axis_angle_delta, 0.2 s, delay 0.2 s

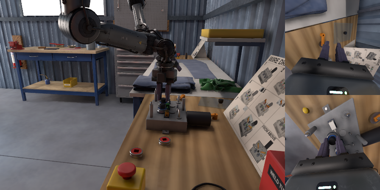R 254 34 84, 0 1 -100, 96 -27 0, 25. L 305 273 157, 62 0 -79, 73 -35 58, 24. Base. Camera 291 -775 359, -15 94 -31, 99 16 0

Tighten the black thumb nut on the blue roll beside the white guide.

right position: -0.1 0.1 0.0; rotation: -0.18 0.70 -0.69 0.6; gripper: 4.0
left position: 0.0 0.0 0.0
base: 0.0 0.0 0.0
